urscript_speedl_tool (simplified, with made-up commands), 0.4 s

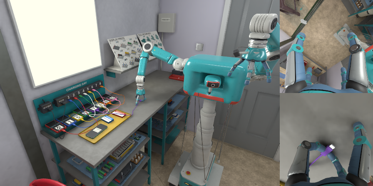R -4 738 1403, 0 100 0, 89 0 -46, 11, tips 0 -12 111, 84 0 117, 0 12 111, -84 0 117. L 462 254 691, -1 100 0, -83 -1 55, 126, tips 0 73 123, 73 0 123, 0 -73 123, -73 0 123. Base. Camera 741, -1 42 91, 100 2 0

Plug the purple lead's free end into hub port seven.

right: speedl(in_tool([0.001, -0.001, -0.048, 0.00, 0.01, -0.10]), a=5)
right: rq_move(255)
right: set_thumb([0.000, 0.000, 0.000])
right: set_index([-0.003, 0.000, 0.001])
right: set_middle([0.000, 0.000, 0.000])
right: set_ring([0.000, 0.000, 0.000])
left: speedl(in_tool([0.000, 0.000, 0.000, 0.00, 0.00, 0.00]), a=5)
left: rq_move(0)
left: set_thumb([0.000, 0.000, 0.000])
left: set_index([0.000, 0.000, 0.000])
left: set_middle([0.000, 0.000, 0.000])
left: set_ring([0.000, 0.000, 0.000])
set_base([0.000, 0.000, 0.000])
